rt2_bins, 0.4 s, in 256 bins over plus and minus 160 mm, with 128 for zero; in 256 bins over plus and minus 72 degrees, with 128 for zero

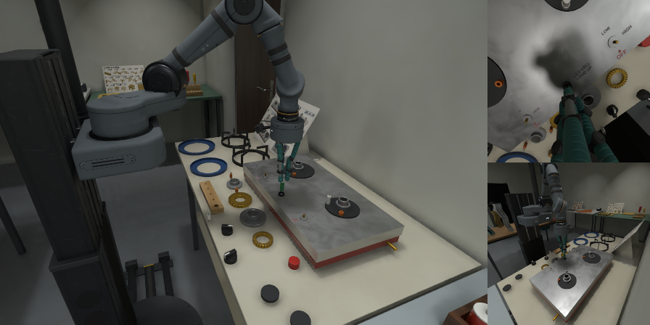R 518 -59 148, 0 0 -100, -1 -100 0, 13. Base. Camera 109 -728 588, 33 83 -45, 93 -37 1

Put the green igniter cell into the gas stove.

0 128 129 119 128 128 128 254 128 128 128
